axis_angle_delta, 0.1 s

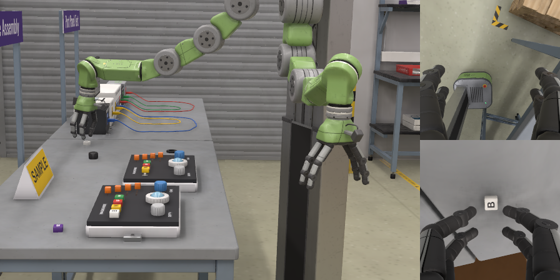R 582 -531 42, 11 -9 -99, 64 77 0, 37, tips 19 -27 147, 18 27 147, -18 27 147, -18 -27 146. L 213 615 128, 0 0 -100, 100 -5 0, 126, tips 18 74 147, 18 -74 147, -18 -74 147, -18 74 147. Base. Camera 1051 1829 518, -38 -90 -20, -92 39 2

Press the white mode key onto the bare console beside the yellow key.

right position: 0.0 0.2 -0.1; gripper: 3.7; thumb: 0.0 0.0 0.0; index: 0.0 0.0 0.0; middle: 0.0 0.0 0.0; ring: 0.0 0.0 0.0
left position: 0.0 0.0 0.0
base: 0.0 0.0 0.0
